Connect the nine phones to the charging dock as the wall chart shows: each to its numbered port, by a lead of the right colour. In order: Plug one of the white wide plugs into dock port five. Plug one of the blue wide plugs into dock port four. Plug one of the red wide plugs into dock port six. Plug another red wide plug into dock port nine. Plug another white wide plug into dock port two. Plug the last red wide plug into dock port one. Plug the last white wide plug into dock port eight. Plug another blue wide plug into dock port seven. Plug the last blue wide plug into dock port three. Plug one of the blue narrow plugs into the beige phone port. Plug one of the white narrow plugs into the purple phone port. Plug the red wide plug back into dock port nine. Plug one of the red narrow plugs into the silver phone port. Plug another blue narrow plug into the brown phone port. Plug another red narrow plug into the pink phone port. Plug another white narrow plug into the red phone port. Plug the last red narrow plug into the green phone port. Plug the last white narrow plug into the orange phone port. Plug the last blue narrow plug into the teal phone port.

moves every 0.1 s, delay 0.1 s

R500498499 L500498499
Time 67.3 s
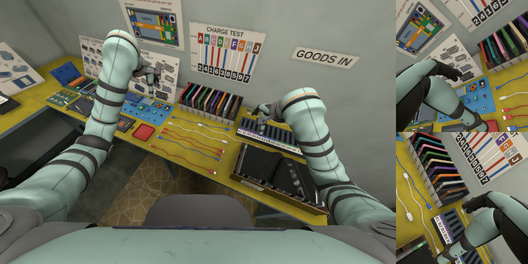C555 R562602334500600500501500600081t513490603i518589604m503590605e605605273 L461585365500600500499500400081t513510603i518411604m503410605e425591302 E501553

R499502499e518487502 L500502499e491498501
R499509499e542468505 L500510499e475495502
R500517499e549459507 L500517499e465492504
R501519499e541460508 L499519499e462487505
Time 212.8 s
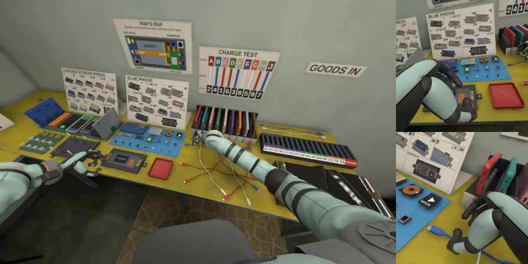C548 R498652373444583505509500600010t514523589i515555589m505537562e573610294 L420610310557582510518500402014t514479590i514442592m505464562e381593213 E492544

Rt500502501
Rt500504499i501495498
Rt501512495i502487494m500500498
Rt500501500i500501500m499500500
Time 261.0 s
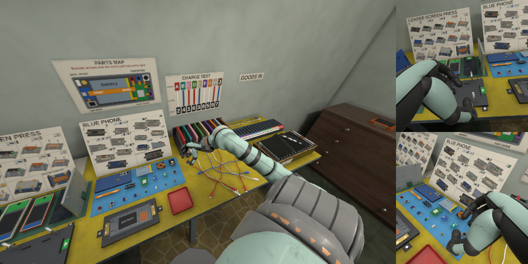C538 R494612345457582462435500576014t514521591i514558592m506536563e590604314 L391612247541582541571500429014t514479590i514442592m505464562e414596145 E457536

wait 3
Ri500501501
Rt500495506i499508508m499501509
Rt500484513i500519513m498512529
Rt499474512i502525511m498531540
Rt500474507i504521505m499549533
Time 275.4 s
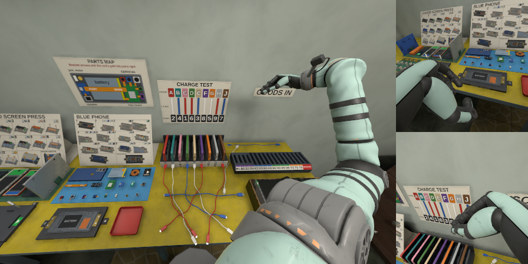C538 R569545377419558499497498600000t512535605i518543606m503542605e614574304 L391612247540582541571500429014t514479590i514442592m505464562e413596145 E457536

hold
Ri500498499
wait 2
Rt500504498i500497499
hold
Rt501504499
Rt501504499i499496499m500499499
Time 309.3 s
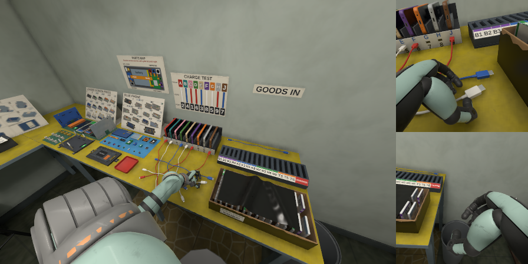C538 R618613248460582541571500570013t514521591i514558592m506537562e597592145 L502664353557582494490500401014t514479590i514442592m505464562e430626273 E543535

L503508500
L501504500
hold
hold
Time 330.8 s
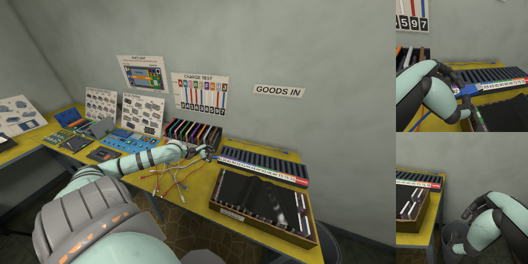C538 R618613248460582541571500570013t514521591i514558592m506537562e597592144 L519618358577557471465500406005t515474590i516450592m506462553e411595316 E543535

L500445499498498493500t502485492i502515490
L498444500499498495500t502483491i501516489
L496445500499498496500
L494446501499497496500
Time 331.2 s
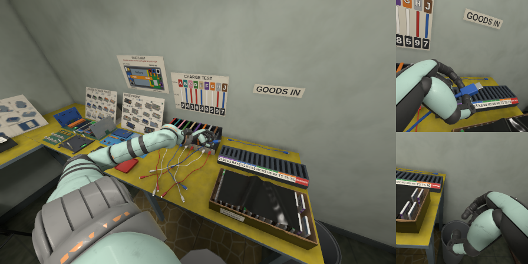C538 R618613248460582541571500570013t514521591i514558592m506537562e597592144 L519594358582550472468500405005t516474590i516450591m506462553e408585319 E543535

L488450505499497496500e491475501
L481455508499497497500e489478496
L476463510499497498500
L474469512500497498500
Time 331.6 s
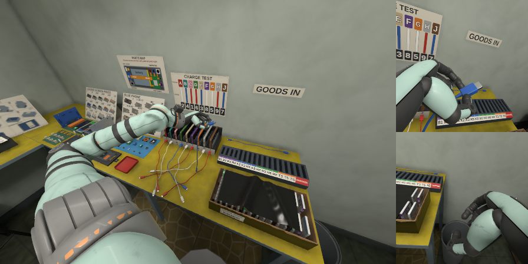C538 R618613248460582541571500570013t514521591i514558592m506537562e597592144 L513574361585546475472500404005t516474591i516450591m506462553e404574320 E543535

L472472514500497497500
L471474514
L466479517500497499500
L459484520500496499500
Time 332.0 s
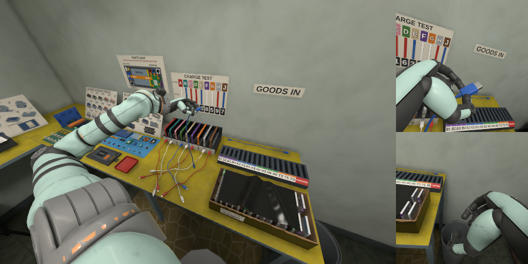C538 R618613248460582541571500570013t514521591i514558592m506537562e597592144 L498561368588543479477500403005t516474591i516450591m506462553e399571314 E543535

L454491522500497499500
L452498524500497500500
L452501525500497500500
L452502525500497500500
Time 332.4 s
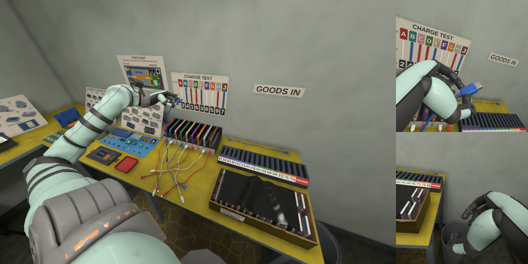C538 R618613248460582541571500570013t514521591i514558592m506537562e598592144 L480559377589542483481500402005t516474591i516450591m506462553e398575310 E543535

L451502525500497500500
L452502525500496501500
L453504525500496501500
L456507524500497500500
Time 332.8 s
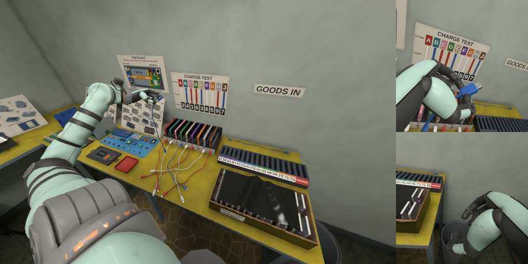C538 R618613248460582541571500570013t514521591i514558592m506537562e598592144 L459560389590542487485500401005t516474591i516450591m506462553e398577308 E543535

L468515521500497500500
L482521516500497501500
L492521512
L497518511500498501500
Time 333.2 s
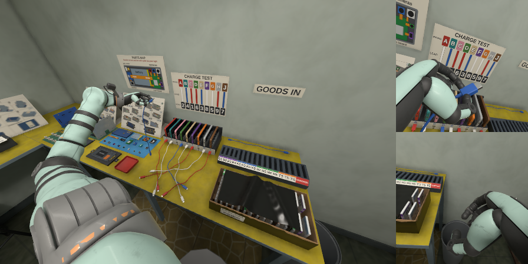C538 R618613248460582541571500570013t514521591i514558592m506537562e598592144 L447567397590542490489500401005t516474591i516450591m506462553e400579311 E543535

L499518510500498501500t501484492i503515491
L503521509500497501500t501489495i502511494m500500499
L513528505500495502500t500493497i501507496
L524535500500492504500
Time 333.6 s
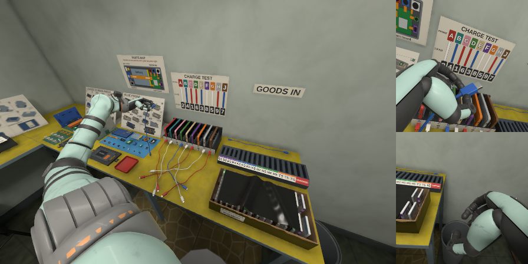C538 R618613248460582541571500570013t514521591i514558592m506537562e598592144 L448579402590543494493500400005t516474591i517450592m506462552e403585312 E543535

L532535496500491504500t500492496i500508495e504523487
L536533494500491504500t501490495i502510494
L537533495499491504500t501488494i502511493
L536534495499490505500t501490495i502510494
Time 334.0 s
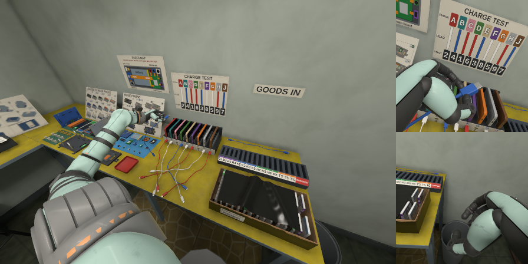C538 R618613248460582541571500570013t514521591i514558592m506537562e598592144 L463596401587549506507499400006t516474590i515450591m506462552e404593307 E543535

L532533494499488506500t501488494i503511493e507515495
L528533494499485507500t501486493i503513492e516526495
L524533495499483508500t501487494i501512493e525535494
L521533496499482508500t501490495i497510494
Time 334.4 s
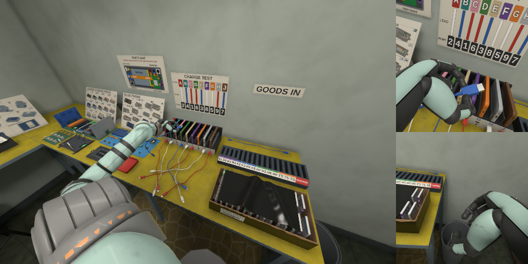C538 R618613248460582541571500570013t514521591i514558592m506537562e598592144 L475610399580556520525499403005t515474590i518450591m506462552e408599305 E543535

L520533496498481507500t501492496i500508495
L519534496497481507500
L516533496497482507500t501489495i502510494
L514533496497482507500t501488494i502511493
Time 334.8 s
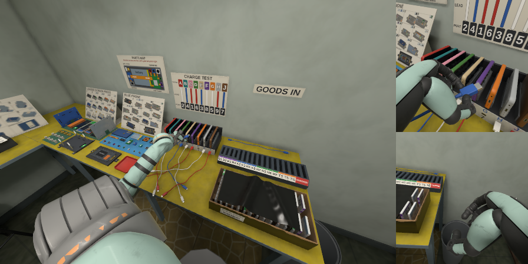C538 R618613248460582541571500570013t514521591i514558592m506537562e597592144 L483625398566565538551499414006t516474590i515450591m506462552e425617302 E543535

L512532497497482506500t502486493i503513492
L511532499497482505500t502484492i503514491
L511532503497485505500t502482491i504516490e536510498
L510531505497488504500e529505503
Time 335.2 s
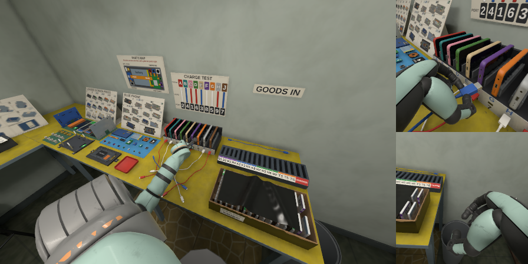C538 R618613248460582541571500570013t514521591i514558592m506537562e597592144 L488640398549571550571501430006t516474590i515450591m506462552e444627297 E543535

L508528507498489503500t502481490i504517489e526502505
L507525506498491503500
L506520504498491503500
L505516502498491502500
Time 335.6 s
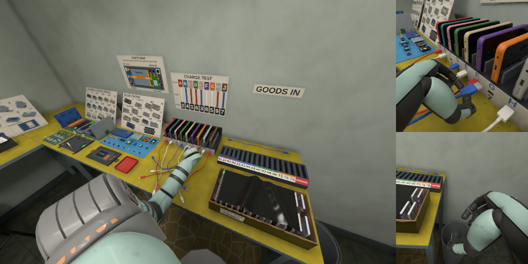C538 R618613248460582541571500570013t514521591i514558592m506537562e597592144 L492654401536576555582502443005t516474591i515450591m506462552e459628300 E543535

L505515504498494501500t501483491i503516490
L504514507t500488494i502512493
L503511508499499500500t500491496i502509496
L502507507
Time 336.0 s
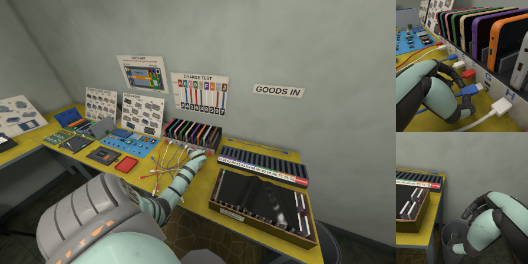C538 R618613248460582541571500570013t514521591i514558592m506537562e597592144 L494660404532577555585502448005t515474591i521451592m506462552e464627303 E543535

L501503505t502491496i496509495
hold
Li500509495
L499498499
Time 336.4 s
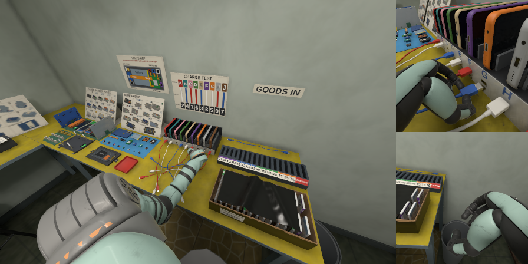C538 R618613248460582541571500570013t514521591i514558592m506537562e597592144 L495662405532577555586502448005t515474591i515450592m506462552e465627304 E543535

hold
hold
hold
hold
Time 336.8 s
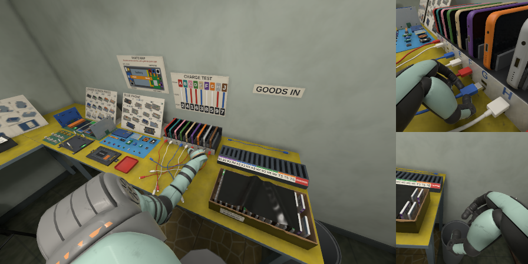C538 R618613248460582541571500570013t514521591i514558592m506537562e597592144 L495662405532577555586502448005t516474591i515450592m506462552e464627304 E543535

hold
hold
hold
hold
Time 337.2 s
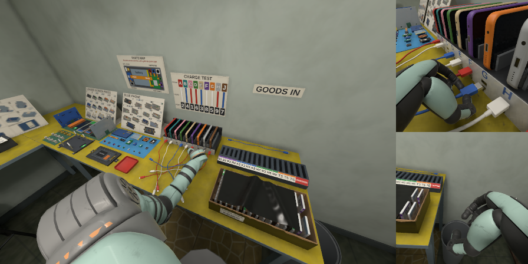C538 R618613248460582541571500570013t514521591i514558592m506537562e597592144 L495662405532577555586502448005t516474591i515450592m506462552e464627304 E543535

hold
hold
hold
L500499503504502501500
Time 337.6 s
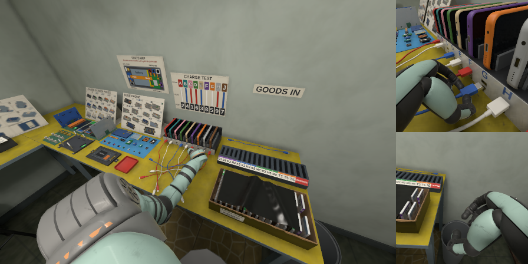C538 R618613248460582541571500570013t514521591i514558592m506537562e597592144 L495662405532577555586502448005t516474591i515450592m506462552e464627304 E543535

L500500506506504502500
L500500504504503502500
hold
L500499501
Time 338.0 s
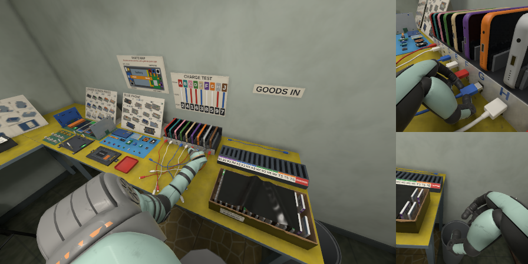C538 R618613248460582541571500570013t514521591i514558592m506537562e597592144 L495662407532575558583507445005t516474591i515450592m506462552e463626305 E543535

L500499502
L500500502
L499501501
L498501501
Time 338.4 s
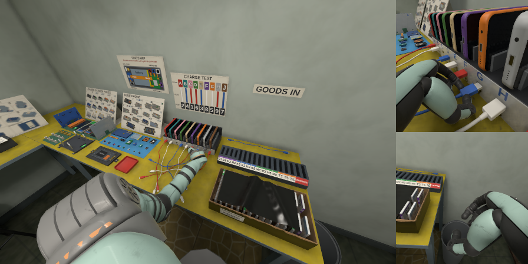C538 R618613248460582541571500570013t514521591i514558592m506537562e597592144 L495662408532575558583507445006t516474591i515450592m506462552e463626306 E543535

L497500502
L497499502499499500500t501489495i502510494m500500501
L497498502498497500500t501487494i503511493
L499497502496493502500t501485493i503513492
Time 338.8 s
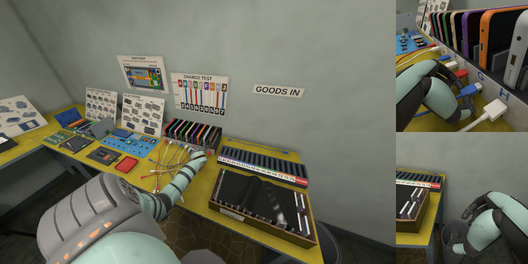C538 R618613248460582541571500570013t514521591i514558592m506537562e597592145 L495662408531575558584507446006t516475591i515451592m506462552e463626306 E543535

L502495502493489503500t501483491i502514491
L504497502491489504500t502481490i498515490
L504497501493491503500t502481489i502516488
L503497500497497501500
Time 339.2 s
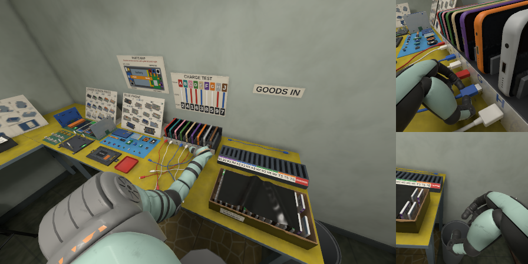C538 R618613248460582541571500570013t514521591i514558592m506537562e597592144 L495662408519582554591507459006t515475591i516451592m506462553e472624308 E543535

L501497500501502500500i503517488e496500502
Le493500502
Lt501483491i503516490
Lt501485492i503513491m500500499
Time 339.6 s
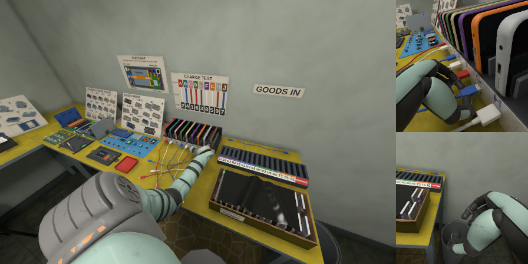C538 R618613248460582541571500570013t514521591i514558592m506537562e597592144 L496661408519582554591507459006t515475591i515451592m506462553e473623310 E543535

Lt501484491i503515490
Lt502482490i504516488
Lt502478487i505520485
L500499500t503474483i506523481m500500501
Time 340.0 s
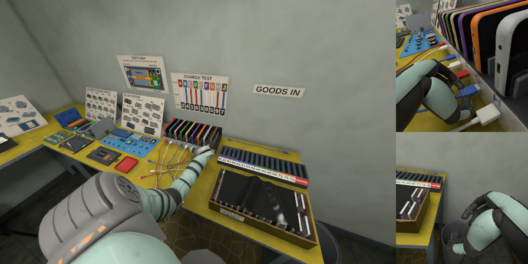C538 R618613248460582541571500570013t514521591i514558592m506537562e597592144 L496661408518582554591507458006t515475591i515451592m506462552e473623310 E543535

Lt503474482i506523480
L501499501500498499500t503472481i506524479
L501499503500497499500
L501498504500496500500
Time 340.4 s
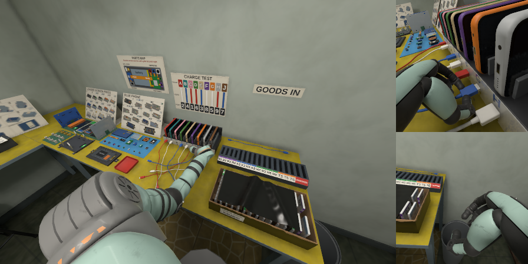C538 R618613248460582541571500570013t514521591i514558592m506537562e597592145 L496661409518582555592506461005t514474591i515451592m506462553e474623310 E543535

L501498504500496500500
hold
hold
hold
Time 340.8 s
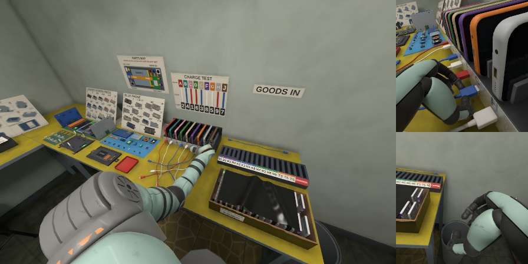C537 R618613248460582541571500570013t514521591i514558592m506537562e597592145 L496661409516582555593506464005t513474591i515450592m506462553e476622311 E543535

L500499501t502485492i503515491
L499499500t501500500i500501500
Lt500501500i500499500
L499499499t500502500i500498500
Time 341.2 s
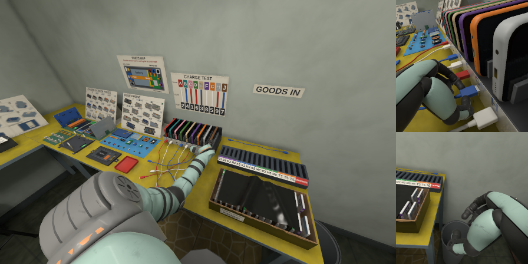C538 R618613248460582541571500570013t514521591i514558592m506537562e597592144 L496661409516582555593506464006t513474591i515450593m506462553e476622311 E543535

L498499493499499497500t500503500i500498499
L496500488499498494500t500504500i500498499
L496500491499498495500t500504500i500496500
Lt500501500i499496500m500501502
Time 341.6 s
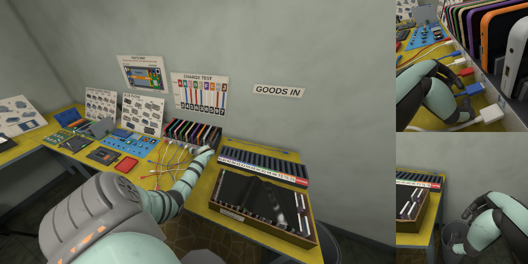C538 R618613248460582541571500570013t514521591i514558592m506537562e597592144 L495662405520582554594500466011t513478591i515447592m506462553e475624307 E543535

Lt501499500i500498500m500500505
Lt501498500m500500505
Lt501498499m500500505
Lt501497499i500503499m499501505
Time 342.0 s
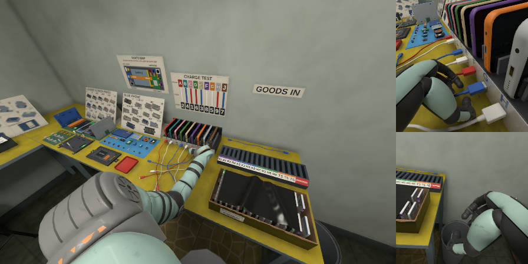C538 R618613248460582541571500570013t514521591i514558592m506537562e597592144 L495662405520582554594500466011t514477591i515445592m506463558e475624307 E543535

Lt501495500i500506500
hold
Li500505500m500500501
hold
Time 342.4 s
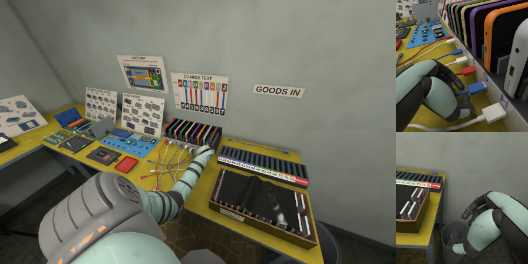C538 R618613248460582541571500570013t514521591i514558592m506537562e597592144 L495662405520582554594500466003t515472591i515449592m505464562e475624307 E543535

Lt500499500
L500498499500499500500t500499500i500501500
L501498499t500502500
L501498499500499500500t500497498i501505498m500500499
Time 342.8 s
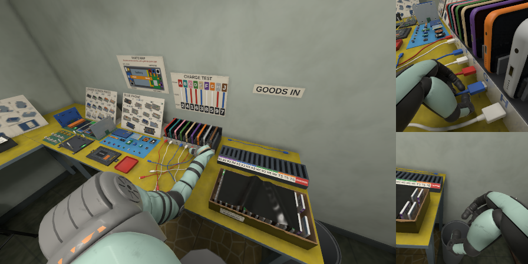C538 R618613248460582541571500570013t514521591i514558592m506537562e597592144 L495661405519582554594500467001t515471591i515451592m505464562e475624307 E543535

L501498501t500498500i500501500m500500501
L501499503t500496498i501504498m500499500
L500499503t500499500i500499500m500499501
L500499504t500500501
